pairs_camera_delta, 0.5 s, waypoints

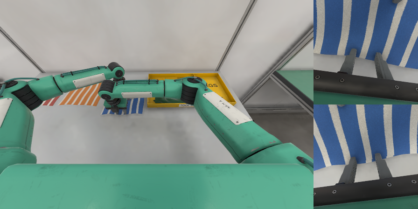R -220 48 646, -1 54 84, 100 -1 2, 39. L -217 -41 714, 1 68 73, -100 2 -1, 39. Base. Head 0 52. Camera 1355, 0 -61 -79

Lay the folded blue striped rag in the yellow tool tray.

R: position x=+0 y=+2 z=+1 grip=-7 | L: position x=+0 y=+1 z=+1 grip=-7 | base forward=+0 left=+0 turn_left=+0.0 | head pan=+0.1 tilt=+0.0
